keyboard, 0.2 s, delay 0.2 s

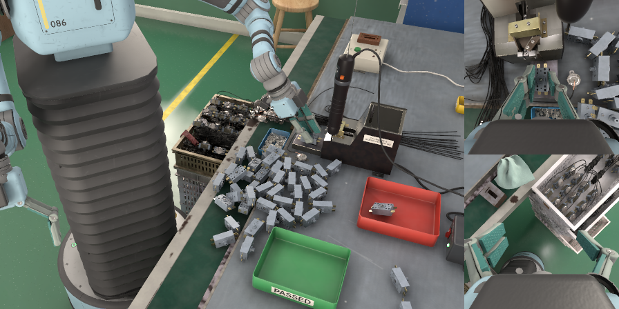R -375 655 501, 18 89 -42, -92 0 -38, 120. L 207 766 986, 55 83 -7, -41 19 -89, 24. Camera 814, 0 65 76, 100 0 0

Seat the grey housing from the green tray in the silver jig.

L> f3 s2 i1 j1 x9
